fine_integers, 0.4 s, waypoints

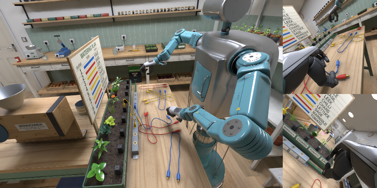R 444 -331 176, 36 0 -93, 93 0 36, 12, tips 17 28 106, 18 66 108, 6 44 74. L 291 83 53, 1 -36 -93, -72 65 -25, 22, tips 16 -21 107, 17 -72 108, 6 -43 74. Base. Camera 479 717 652, 1 -84 -54, -100 3 -7
44411,-33139,17552,20169,20197,3731,1208,1737,2763,10645,1765,6585,10801,617,4356,7417,29120,8332,5337,11579,-27274,5062,2180,1621,-2107,10666,1658,-7229,10764,622,-4345,7402,0,0,0

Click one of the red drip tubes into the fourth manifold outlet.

44527,-33206,17620,20171,20204,3732,1240,1696,2676,10701,1720,6635,10760,611,4366,7342,28134,8767,3337,7293,-27452,1631,1433,1661,-2427,10671,1788,-6443,10596,622,-4357,7396,39,27,2
